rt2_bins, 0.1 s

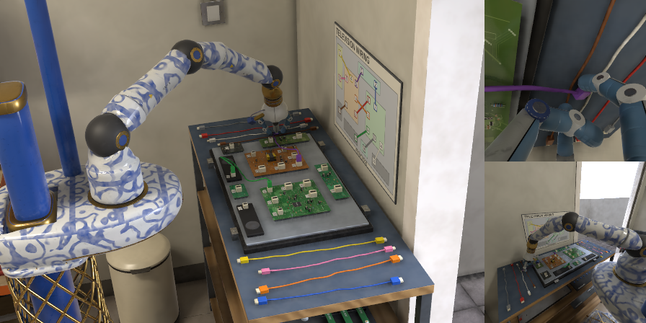R 599 406 19, 11 30 -95, 19 93 32, 38, tips 0 28 102, 23 13 147, -23 13 146. Base. Camera 118 -1570 1053, 15 86 -49, 98 -21 -6

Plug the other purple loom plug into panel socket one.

0 128 129 129 129 129 124 186 128 128 128 128 128 128 128 128 128 128 128 128
